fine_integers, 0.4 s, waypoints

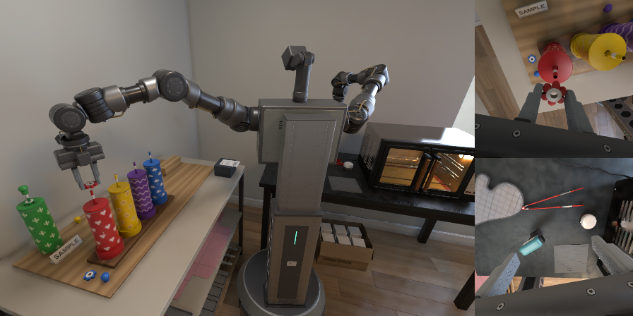R 564 -387 1114, 0 0 -100, 0 -100 0, 110. L -366 729 1169, 0 0 -100, 75 -66 0, 34. Base. Camera -942 248 1532, 90 2 -43, 3 -100 0
56363,-38656,111435,-31414,-1,-6,11000,-36585,72853,116921,28602,12922,-76,3362,0,0,0

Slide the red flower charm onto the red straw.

56364,-38653,111423,-31414,-2,-5,11000,-35702,74147,115103,28602,12915,-69,2876,-5,-2,-5
